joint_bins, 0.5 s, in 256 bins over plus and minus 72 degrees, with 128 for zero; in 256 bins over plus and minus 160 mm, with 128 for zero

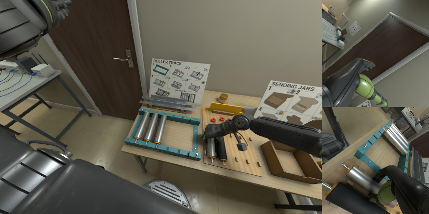R joints 85 41 -115 95 104 -43 -56, 441 -152 34, 10 -20 -98, -13 97 -21, 34, tips 16 22 124, 23 71 125, 6 71 126, -9 40 59, -21 40 53. L joints -7 104 59 143 47 -97 165, 382 342 621, 99 -15 3, -14 -99 -2, 96, tips 15 12 123, 21 -106 124, 4 -106 125, -13 -107 122, -28 -104 102. Torso joints 459. Base. Head 20 48. Camera 96 28 625, 62 23 -75, 34 -94 0

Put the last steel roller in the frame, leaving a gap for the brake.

136 130 134 136 138 125 130 50 128 128 128 128 128 128 128 128 128 127 129 127 128 129 126 128 128 128 128 128 128 128 255 128 128 128 128 128 128 128 128 128 128 128 128 128 128 128 127 128 128 128 128 128
